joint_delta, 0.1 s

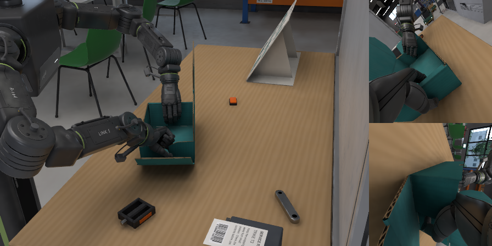R joints 56 61 -90 120 24 -27 -21, 483 -149 31, 74 -6 -67, -2 99 -11, 0, tips 18 31 90, 16 42 92, 6 38 52, -9 36 47, -18 35 42. L joints 73 43 -95 102 94 -48 -37, 457 79 32, 0 7 -100, -3 100 7, 21, tips 13 -27 103, 18 -60 105, 4 -61 105, -11 -62 102, -23 -59 92. Torso joints 682. Base. Camera 541 -1119 664, -2 88 -48, 100 0 -4

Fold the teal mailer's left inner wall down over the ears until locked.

R493499502493490508502500t503519486i503488492m500499501r500500500l501499501 L501500500499500499501479t502480492i499516496m500510497r500503499l500501500
